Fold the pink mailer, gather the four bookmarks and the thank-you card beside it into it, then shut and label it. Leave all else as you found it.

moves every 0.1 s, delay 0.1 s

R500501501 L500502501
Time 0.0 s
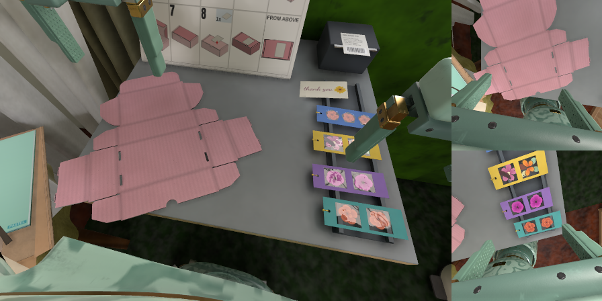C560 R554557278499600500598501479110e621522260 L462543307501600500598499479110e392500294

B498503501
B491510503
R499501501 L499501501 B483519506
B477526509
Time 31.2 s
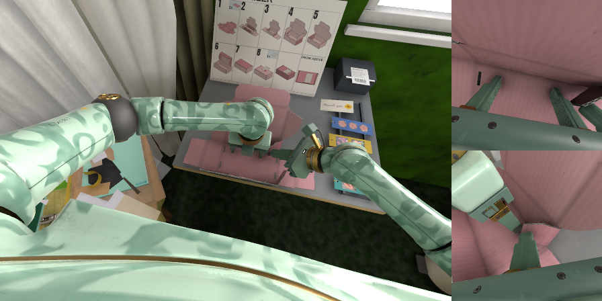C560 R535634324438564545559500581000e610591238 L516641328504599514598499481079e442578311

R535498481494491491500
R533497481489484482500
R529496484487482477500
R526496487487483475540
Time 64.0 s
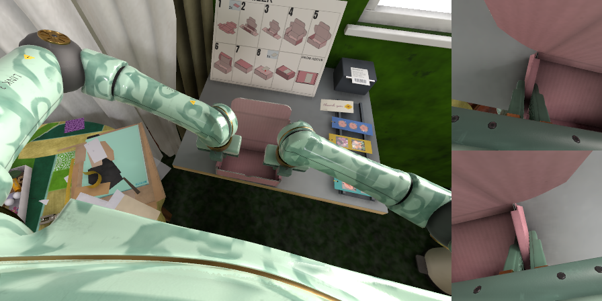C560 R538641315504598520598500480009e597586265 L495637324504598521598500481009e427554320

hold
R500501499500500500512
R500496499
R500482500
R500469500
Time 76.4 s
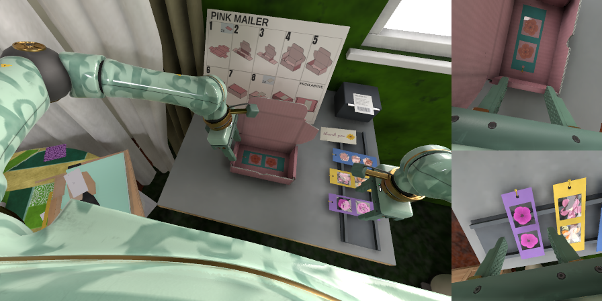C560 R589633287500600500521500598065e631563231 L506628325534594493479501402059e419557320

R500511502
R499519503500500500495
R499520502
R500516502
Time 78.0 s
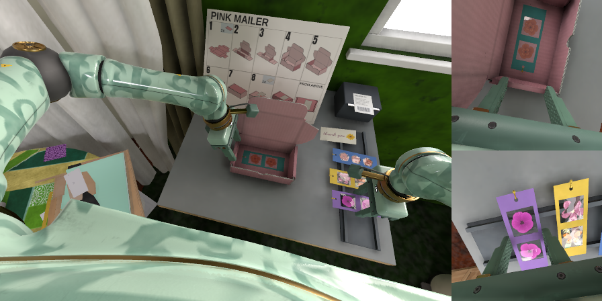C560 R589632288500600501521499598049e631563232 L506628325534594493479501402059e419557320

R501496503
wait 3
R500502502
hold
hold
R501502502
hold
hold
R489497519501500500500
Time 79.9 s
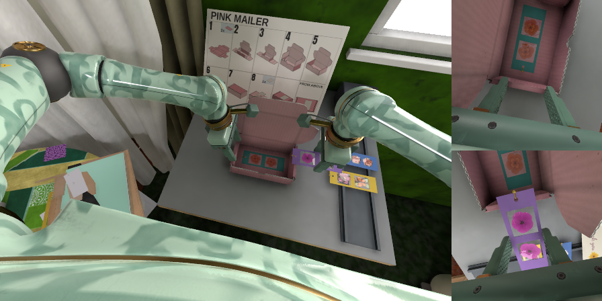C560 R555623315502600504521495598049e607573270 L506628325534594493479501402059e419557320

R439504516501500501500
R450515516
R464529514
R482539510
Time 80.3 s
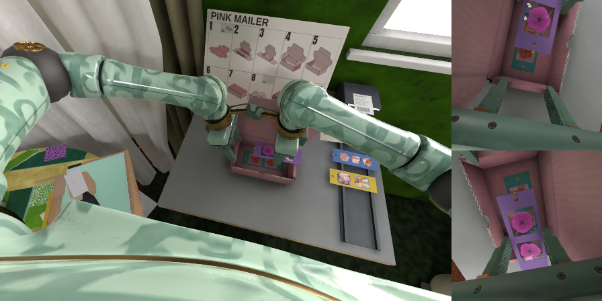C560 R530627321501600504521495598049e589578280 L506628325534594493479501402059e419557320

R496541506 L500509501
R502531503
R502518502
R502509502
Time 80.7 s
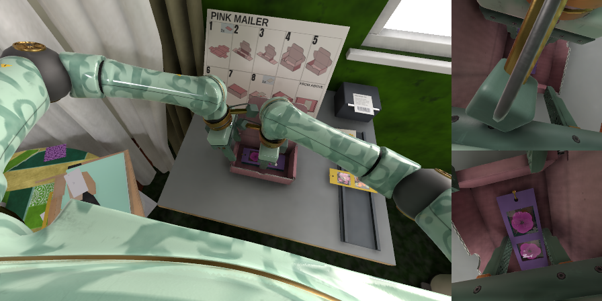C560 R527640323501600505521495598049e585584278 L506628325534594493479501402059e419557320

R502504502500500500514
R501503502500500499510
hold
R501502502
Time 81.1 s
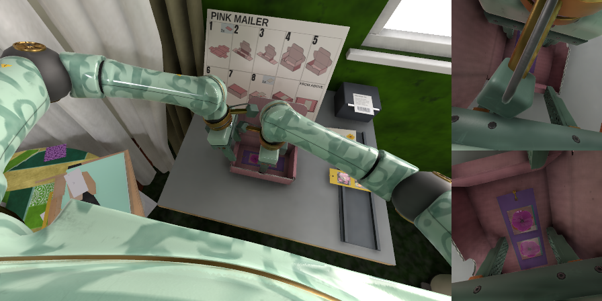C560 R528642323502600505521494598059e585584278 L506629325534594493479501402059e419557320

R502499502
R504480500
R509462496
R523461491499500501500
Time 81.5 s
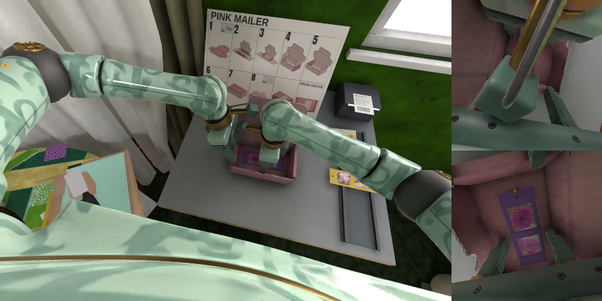C560 R529635322502600506521494598059e589580279 L506628325534594493479501402059e419557320

R538471488498500501506
R550485487e543489476
R557497488
R560503488498500500500
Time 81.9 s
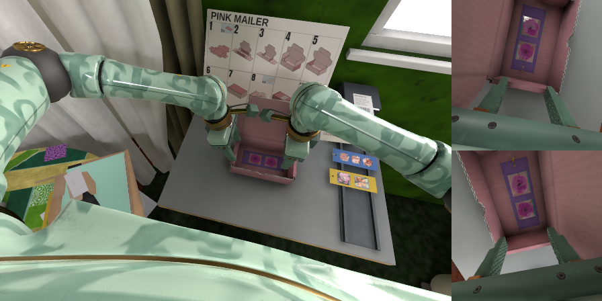C560 R546624317501600505521495598065e607575270 L506628325534594493479501402059e419557320

R559505488
R559508488498500500500
R558512488498501500500
R554516489497501500500
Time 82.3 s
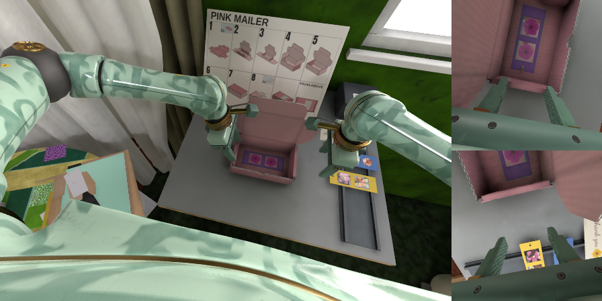C560 R572626311500600504521497598065e621571254 L506628325534594493479501402059e419557320

R548518491497501500500
R540517492498501500500e511497474
R531513494499501500500
R518508498
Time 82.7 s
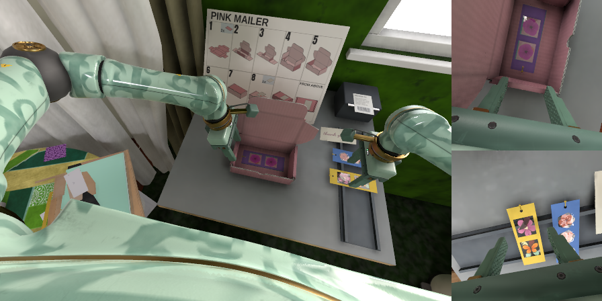C560 R591632307499600500523500597065e626569244 L506628325534594493479501402059e419557320

R506504501
hold
hold
R500511502499500500503
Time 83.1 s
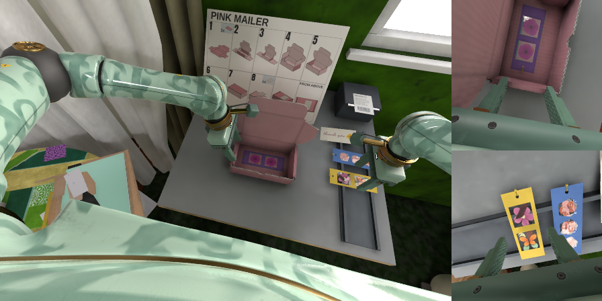C560 R594633306500600500523500597065e626569244 L506628325534594493479501402059e419557320

R499519502
R499520502500500500495
R500516502
R501510502
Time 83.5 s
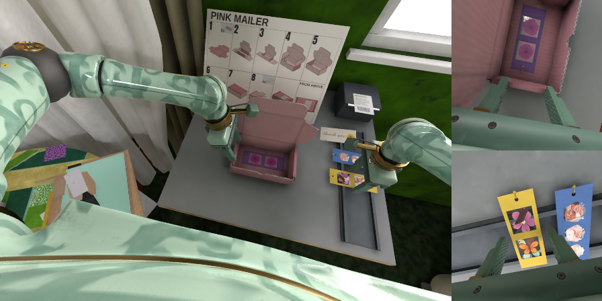C560 R594640307500600500523500597063e624572244 L506628325534594493479501402059e419557320

hold
hold
R500502502500500500483
hold
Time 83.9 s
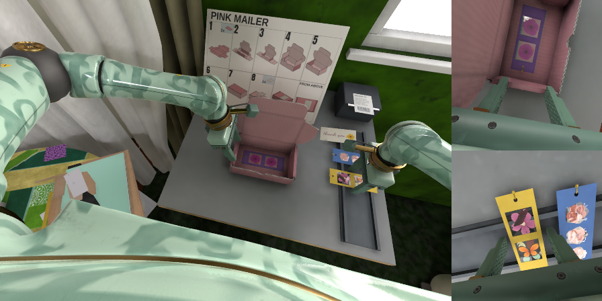C560 R594641307500600500523500597049e624573244 L506628325534594493479501402059e419557320

R500501502
R500496502
R501490502500500500496
R501481504
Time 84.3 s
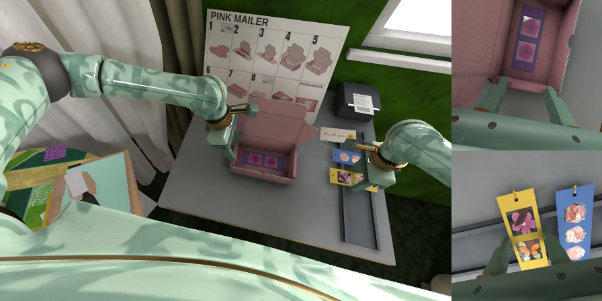C560 R594638307500600501523500597049e625571244 L506628325534594493479501402059e419557320

R502476505
R502484504
R500496503499500500500
hold
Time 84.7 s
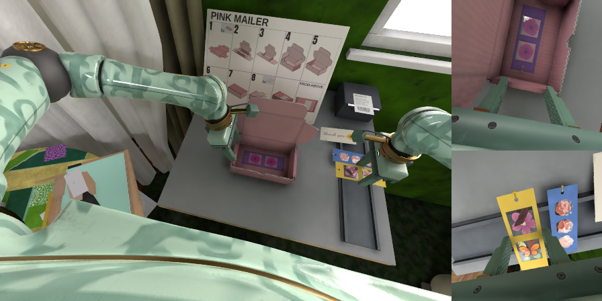C560 R594631308500600500523500597049e626568245 L506628325534594493479501402059e419557320

hold
R483496505501499500500
R465490509502499499500
R452486512503499499500
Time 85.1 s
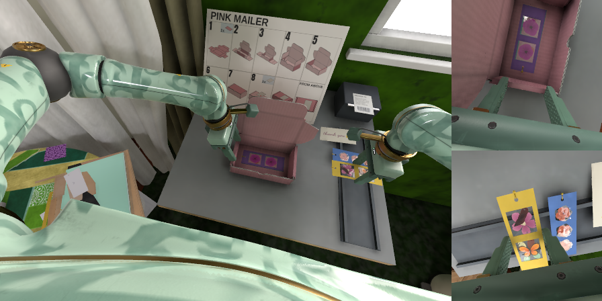C560 R586628309501600502522498597049e624569248 L506628325534594493479501402059e419557320

R446486514503499500500
R443490514502499500500
R442496515
R440500515
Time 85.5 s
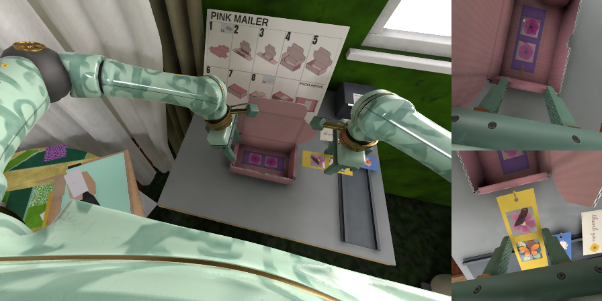C560 R562623314501600505521495598049e614572263 L506628325534594493479501402059e419557320

R441501515
R441502515e460507533
R443505515e457508529
R455516515501500500500
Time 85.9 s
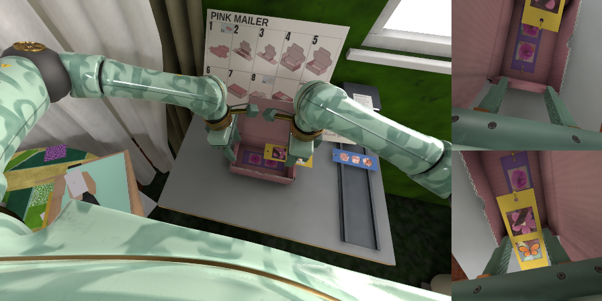C560 R536623319501600504521496598049e596576278 L506629325534594493479501402059e419557320

R470530514
R486538510
R497539506
R502529504
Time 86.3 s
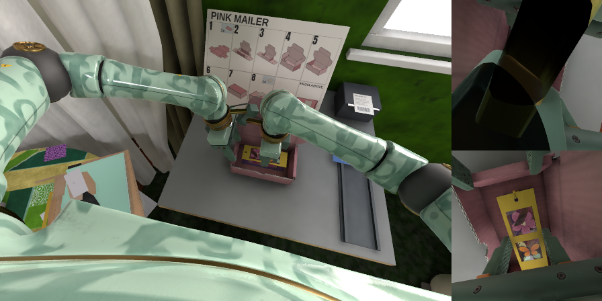C560 R527637322502600504521495598049e585583279 L506628325534594493479501402059e419557320

R502517503
R502509502
R502505501500499500514
R501503501500500500510
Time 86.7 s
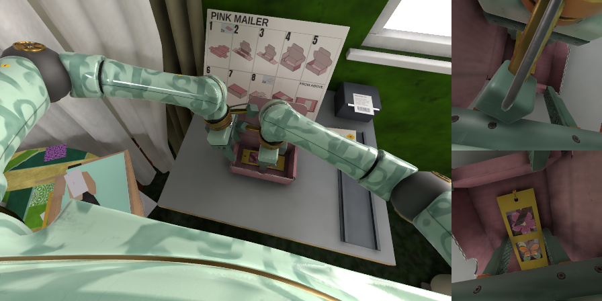C560 R528641322501600505521495598052e585584277 L506628325534594493479501402059e419557320

hold
hold
R501498501
R505478499
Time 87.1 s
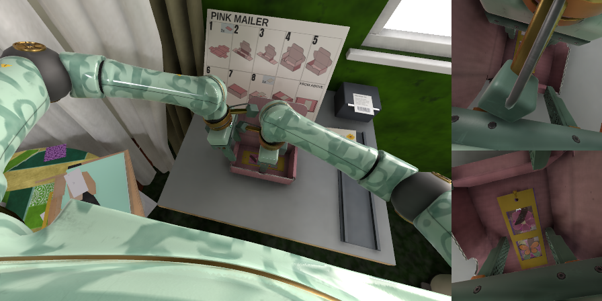C560 R528640322501600505521494598059e585584277 L506628325534594493479501402059e419557320

R512459496
R529462491499500500500
R546474487498500500506
R557488486e547489471
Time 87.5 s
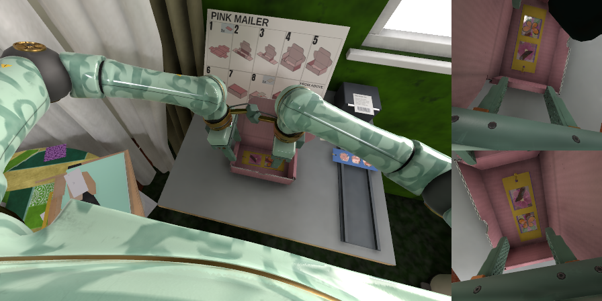C560 R539625318501600505521494598065e599576276 L506628325534594493479501402059e419557320

R562499487498500500500e545494462
R565504489
R565506493498500500500
R564510502498501500500
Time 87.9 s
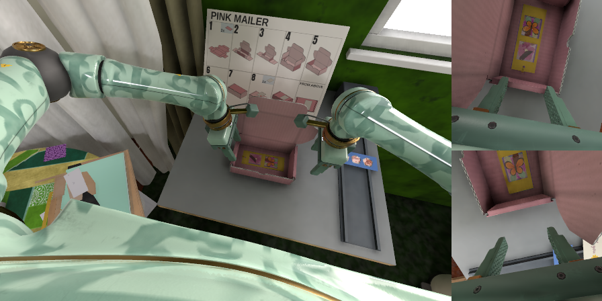C560 R567624313501600504521496598065e616572260 L506628325534594493479501402059e419557320

R562514513498502500500
R558516520498503500500
R552516521498503500500
R544514519498503500500
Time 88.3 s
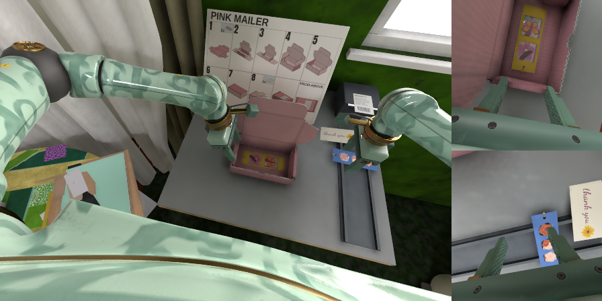C560 R591630320500600501525499597065e620571255 L506628325534594493479501402059e419557320

R534512516
R519508510
R506504505
hold
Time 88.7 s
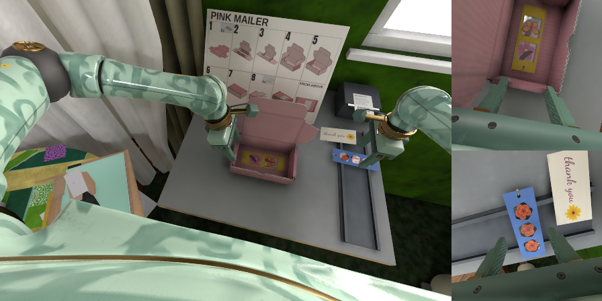C560 R601633324500600500526500597065e619571256 L506628325534594493479501402059e419557320

hold
hold
hold
R500503503
hold
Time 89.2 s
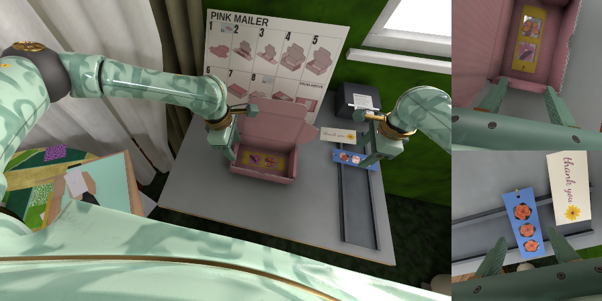C560 R600633324500600500526500597065e619571256 L506628325534594493479501402059e419557320

hold
hold
R500511502500500500503
R500520503
R500521503499500500495
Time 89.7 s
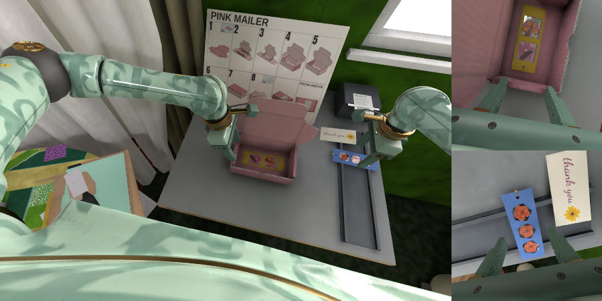C560 R600636324500600500526500597068e618573257 L506628325534594493479501402059e419557320

R500517502
R501511502
R501505502
hold
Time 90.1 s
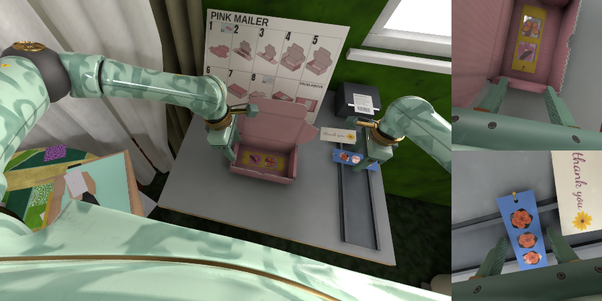C560 R600641325500600500526500597063e617574257 L506628325534594493479501402059e419557320

R501502502500500500483
hold
R501501502
R500496502
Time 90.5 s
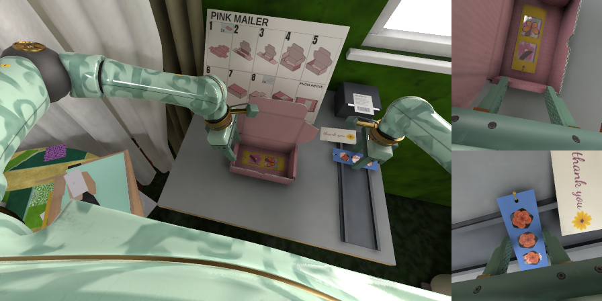C560 R600641325500600500526500597049e617574257 L506628325534594493479501402059e419557320

R500490502500500500496
R501481504
R502476505
R501484505
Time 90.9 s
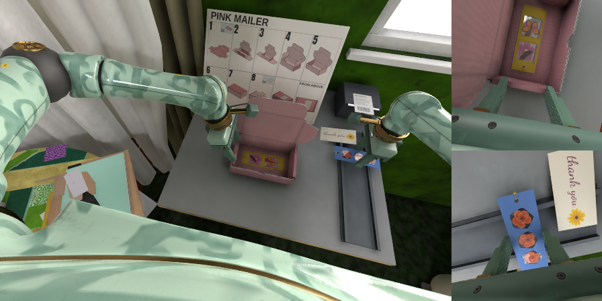C560 R600634325500600500526500597049e619571257 L506628325534594493479501402059e419557320

hold
hold
hold
R483497494501499500500
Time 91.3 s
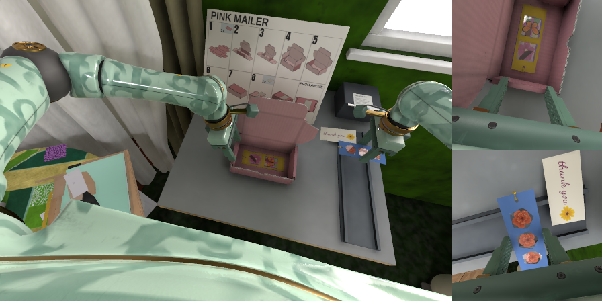C560 R600631326500600500526500597049e619570258 L506628325534594493479501402059e419557320

R463492485502498499500
R451489478502497499500
R444488477502497500500
R439490483e493506507
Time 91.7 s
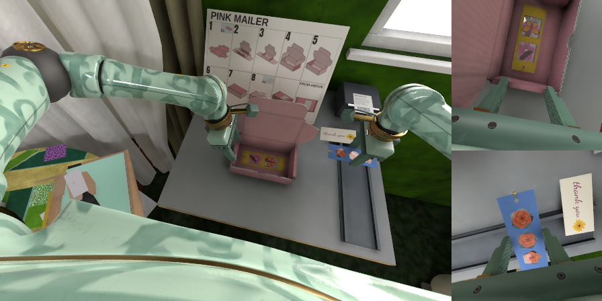C560 R584626318501600504523496597049e621570255 L506628325534594493479501402059e419557320

R436493492501498501500
R434497504
R434500513
R435502516
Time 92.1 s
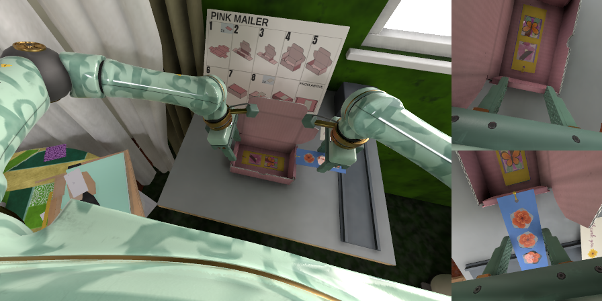C560 R556623315501600505521494598049e608574269 L506628325534594493479501402059e419557320

R437504516500500500500
R446514516
R459526516e461517512
R477537512e473523497
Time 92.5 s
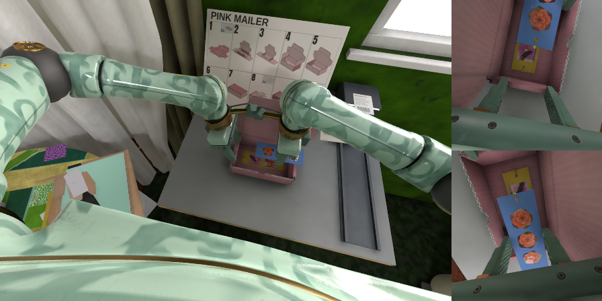C560 R531626320502600504521495598049e589578280 L506628325534594493479501402059e419557320

R493541508
R501531504
R503518502
R502509502
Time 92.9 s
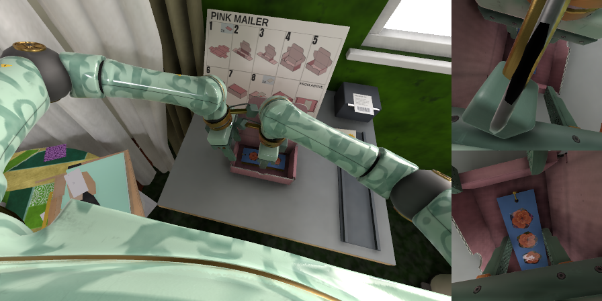C560 R527640322501600505521495598049e584585277 L506628325534594493479501402059e419557320

R501505502500500500514
R501503502500500500510
hold
hold
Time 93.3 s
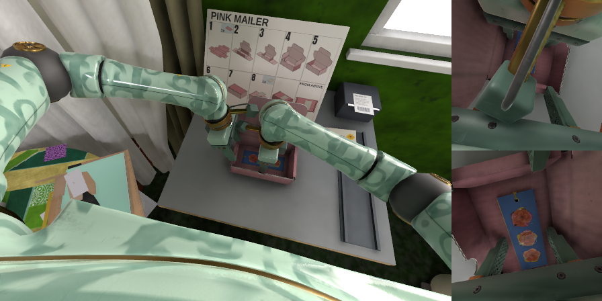C560 R527641323501600505521495598059e584585277 L506629325534594493479501402059e419557320

R501498501
R505479498
R511461495
R527462491
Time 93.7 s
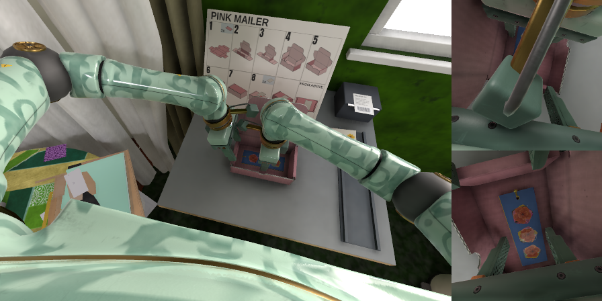C560 R529634321501600506521494598059e589581278 L506628325534594493479501402059e419557320

R543473488499500500514
R554488487498500500500
R560499488e543492466
R563504489498500500500e540494461
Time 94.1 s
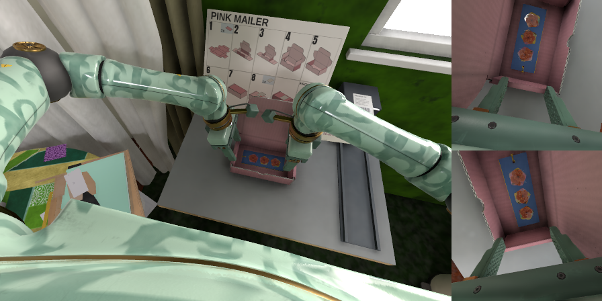C560 R548624316501600505521494598073e607575269 L506629325534594493479501402059e419557320

R562504494498500500500e534491464
R558507510498501497500
R554510528498502494500
R548512541498503493500
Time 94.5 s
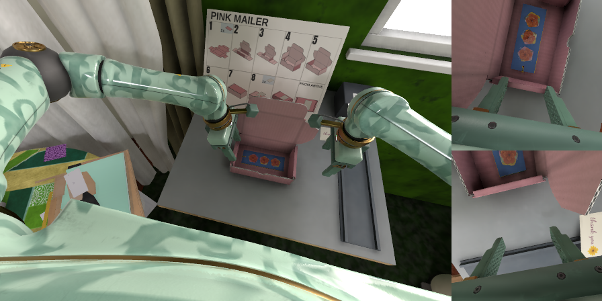C560 R574625317503600503522496598073e616572261 L506628325534594493479501402059e419557320

R543513547498503493500
R539512547499502492500
R535511545500502492500
R530510538500502494500
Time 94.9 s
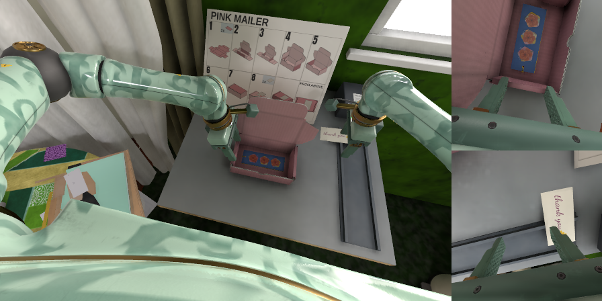C560 R591630336513599500525497597073e608572271 L506628325534594493479501402059e419557320

R524508531500502495500
R514505519
R504503509501500498500
hold
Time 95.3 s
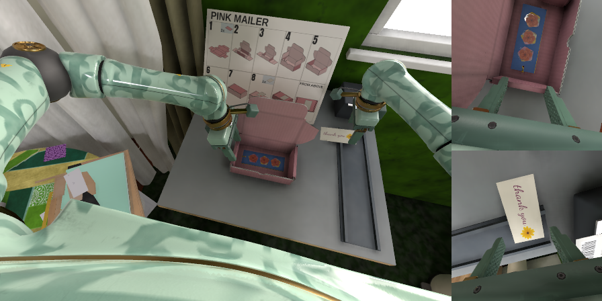C560 R599632346518598499527496596073e602570277 L506628325534594493479501402059e419557320

hold
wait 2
R501503503
hold
hold
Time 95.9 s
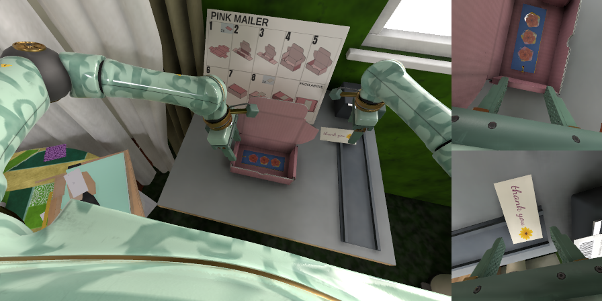C560 R599632346519598500527495596073e602570277 L506628325534594493479501402059e419557320

R502511503500500500503
R502519502500501500500
R502521502500501500497
R503517502
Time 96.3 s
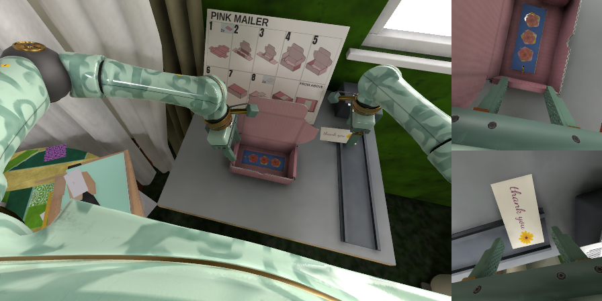C560 R600638346519598500528495596072e600572277 L506628325534594493479501402059e419557320

R502511502
hold
hold
R501502503500500500483
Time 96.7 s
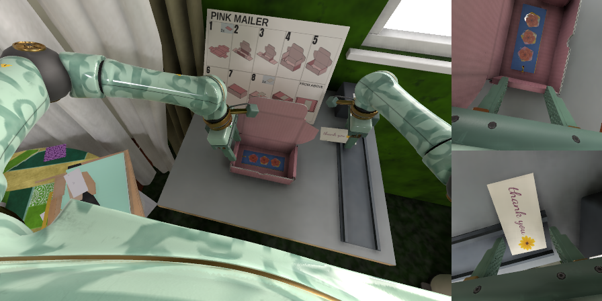C560 R600640346519598500528495596072e600573277 L506628325534594493479501402059e419557320

hold
R500502503500500500497
R499497503
R498491502500500501500
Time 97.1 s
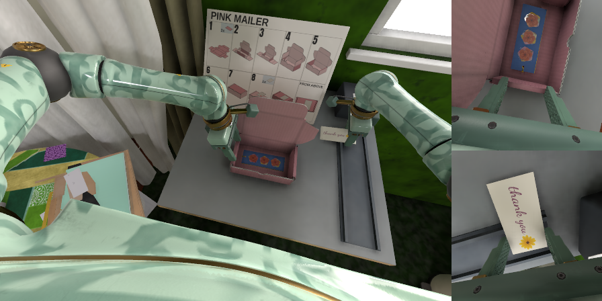C560 R600639346519598500527494596057e600573277 L506628325534594493479501402059e419557320

R496483497501500505500
R493478492502500509500
R495486493501500507500
R498497499
